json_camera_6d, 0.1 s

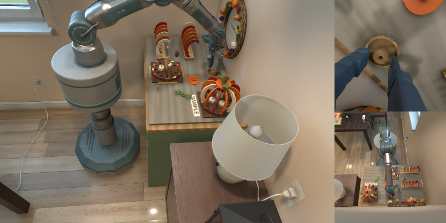R 281 -288 1374, 5 56 83, -68 -59 44, 43. Base. Camera 1755, 6 -63 -77
{"arm": {"position": [0.281, -0.288, 1.374], "rotation": [-0.734, 0.583, -0.349, -0.678, -0.589, 0.440], "gripper": 0.043}, "base": [0.000, 0.000, 0.000]}

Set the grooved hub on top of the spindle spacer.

{"arm": {"position": [0.284, -0.283, 1.380], "rotation": [-0.734, 0.581, -0.352, -0.678, -0.591, 0.438], "gripper": 0.043}, "base": [0.000, 0.000, 0.000]}
